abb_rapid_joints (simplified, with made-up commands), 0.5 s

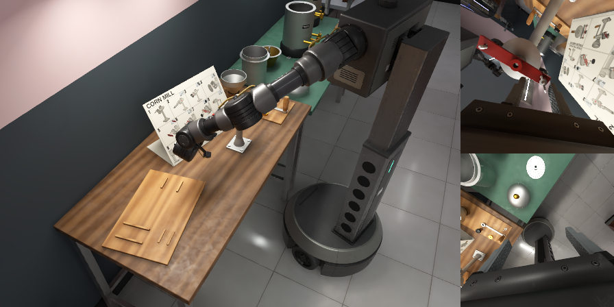R joints 138 45 -120 132 -73 29 -163, 399 -299 442, 0 0 -100, -42 -91 0, 110. L joints 38 70 -74 52 -38 97 35, 410 525 230, 28 -96 0, 90 27 -34, 46. Torso joints 854. Base. Camera -461 1299 1155, 51 -51 -69, -71 -70 -1
T_ROB_R: MoveAbsJ [138.0,44.6,-119.6,131.5,-72.8,28.5,-162.7], v10, fine, tool0;
T_ROB_R: g_MoveTo 110.0;
T_ROB_L: MoveAbsJ [37.6,69.8,-73.7,51.7,-37.6,97.0,35.2], v10, fine, tool0;
T_ROB_L: g_MoveTo 46.4;
Set_torso [854.4];
Set_base [0.0,0.0,0.0];

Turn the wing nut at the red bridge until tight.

T_ROB_R: MoveAbsJ [138.0,44.7,-119.7,131.6,-72.8,28.5,-162.8], v10, fine, tool0;
T_ROB_L: MoveAbsJ [39.0,67.5,-76.3,48.0,-34.7,98.8,37.3], v30, fine, tool0;
Set_base [-0.1,0.0,0.0];
